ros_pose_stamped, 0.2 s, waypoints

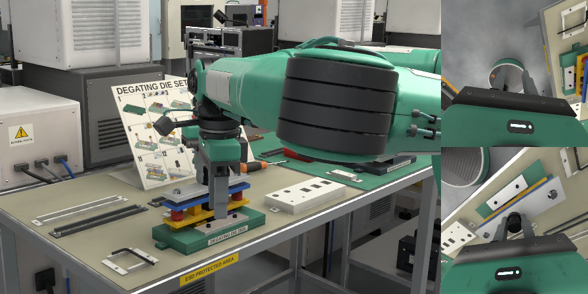R 605 87 129, 0 0 -100, 71 71 0, 29. L 452 354 180, 0 0 -100, 61 -79 0, 35. Base. Camera 74 1137 522, 42 -87 -27, -90 -43 1
right_pose: {position: {x: 0.6052, y: 0.0866, z: 0.1290}, orientation: {x: -0.382, y: -0.924, z: -0.001, w: 0.000}}
right_gripper: {position: 0.0292}
left_pose: {position: {x: 0.4524, y: 0.3544, z: 0.1797}, orientation: {x: -0.947, y: -0.321, z: -0.001, w: 0.001}}
left_gripper: {position: 0.0353}
base: {forward: 0.0000, left: 0.0000, turn_left: 0.000}

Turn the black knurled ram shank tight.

right_pose: {position: {x: 0.6046, y: 0.0864, z: 0.1290}, orientation: {x: -0.382, y: -0.924, z: 0.000, w: 0.001}}
right_gripper: {position: 0.0003}
left_pose: {position: {x: 0.4522, y: 0.3543, z: 0.1798}, orientation: {x: -0.947, y: -0.321, z: -0.001, w: 0.000}}
